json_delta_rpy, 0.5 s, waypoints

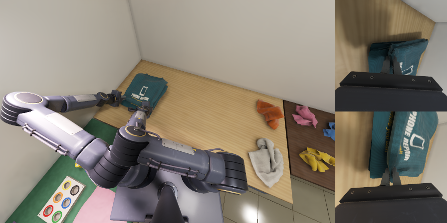R 476 169 826, 66 0 -75, 75 0 66, 7. L 552 372 827, 62 -23 -75, 70 -26 66, 7. Base. Head 3 60. Camera 39 7 1544, 49 2 -87, 5 -100 0

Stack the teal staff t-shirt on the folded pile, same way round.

{"right": {"position": {"x": -8.0, "y": 3.0, "z": -2.3}, "rotation": {"roll": 0.0, "pitch": -0.4, "yaw": 0.4}, "grip": 0.04}, "left": {"position": {"x": -8.3, "y": 2.7, "z": -2.8}, "rotation": {"roll": -0.1, "pitch": -0.5, "yaw": 0.0}, "grip": 0.04}, "base": {"forward": 0.2, "left": 0.6, "turn_left": 0.0}, "head": {"pan": 0.2, "tilt": 0.0}}
